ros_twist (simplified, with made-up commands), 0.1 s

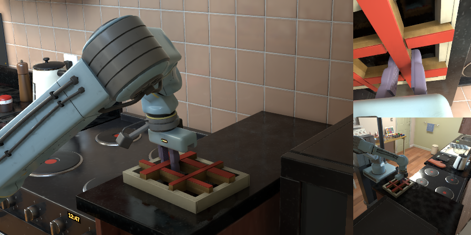R 495 -80 1018, 7 0 -100, 5 100 0, 19. Camera -260 -825 1471, 69 65 -31, 68 -74 -4

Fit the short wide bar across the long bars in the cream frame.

twist: {linear: {x: -0.001, y: -0.001, z: -0.006}, angular: {x: -0.01, y: -0.01, z: 0.09}}
gripper: {position: 0.032}
